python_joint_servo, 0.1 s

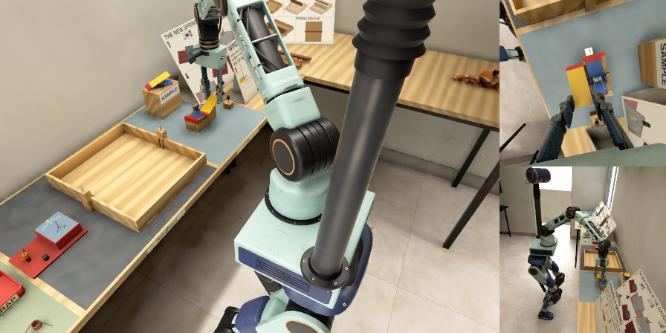R joints 31 47 -12 74 10 60 -134, 506 -369 119, -1 0 -100, 100 1 -1, 38. Torso joints 350. Base. Camera -118 492 732, 36 -65 -67, -87 -48 0
arm.servo_j([0.534, 0.823, -0.207, 1.289, 0.171, 1.051, -2.344])
arm.gripper.move(0.038)
torso.move(0.350)
base.move(0.000, 0.000, 0.000)

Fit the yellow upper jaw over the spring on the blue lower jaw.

arm.servo_j([0.510, 0.904, -0.222, 1.139, 0.144, 1.166, -2.295])
arm.gripper.move(0.033)
